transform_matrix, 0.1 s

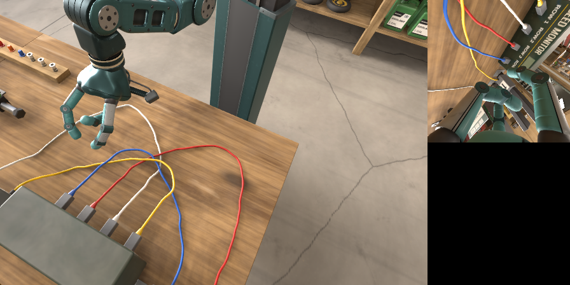R 522 68 1007, 68 18 -71, 69 19 70, 40, tips 0 29 106, 23 14 152, -24 14 152. Base. Camera 582 430 1455, -43 -32 -84, -67 74 6
matrix: -0.265 0.688 0.676 0.522 0.964 0.192 0.183 0.068 -0.004 0.700 -0.714 1.007; gripper: 0.040; thumb: 0.000 0.029 0.106; index: 0.023 0.014 0.152; middle: -0.024 0.014 0.152
base: 0.000 0.000 0.000

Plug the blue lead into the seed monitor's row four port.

matrix: -0.264 0.685 0.679 0.518 0.965 0.190 0.183 0.067 -0.004 0.703 -0.711 1.009; gripper: 0.039; index: 0.023 0.013 0.152; middle: -0.024 0.014 0.151
